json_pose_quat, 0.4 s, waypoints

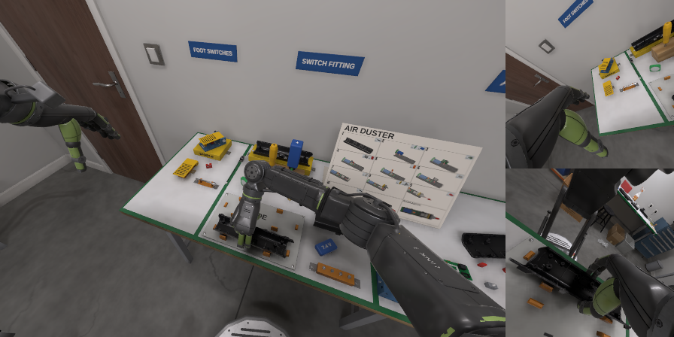R 391 39 44, 3 1 -100, -96 28 -3, 51, tips 15 12 124, 24 79 125, 6 78 125, -10 42 56, -22 41 51. L 422 394 355, 0 0 -100, -100 0 0, 96, tips 15 12 123, 21 -106 124, 4 -106 125, -13 -107 122, -28 -104 102. Base. Camera 104 9 636, 71 5 -70, 7 -100 0
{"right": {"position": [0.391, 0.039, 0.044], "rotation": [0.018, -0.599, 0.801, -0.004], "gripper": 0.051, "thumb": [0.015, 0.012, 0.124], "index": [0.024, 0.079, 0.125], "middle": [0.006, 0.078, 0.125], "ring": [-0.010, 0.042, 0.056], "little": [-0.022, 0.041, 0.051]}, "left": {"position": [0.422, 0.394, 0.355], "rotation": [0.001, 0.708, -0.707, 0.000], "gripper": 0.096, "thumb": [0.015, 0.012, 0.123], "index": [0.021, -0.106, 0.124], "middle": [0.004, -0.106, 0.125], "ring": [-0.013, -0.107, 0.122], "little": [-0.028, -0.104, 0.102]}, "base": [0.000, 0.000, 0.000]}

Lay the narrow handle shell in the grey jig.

{"right": {"position": [0.391, 0.040, 0.030], "gripper": 0.035, "thumb": [0.015, 0.027, 0.123], "index": [0.023, 0.071, 0.124], "middle": [0.006, 0.070, 0.123], "ring": [-0.011, 0.042, 0.057], "little": [-0.021, 0.041, 0.052]}, "left": {"position": [0.422, 0.394, 0.356]}}
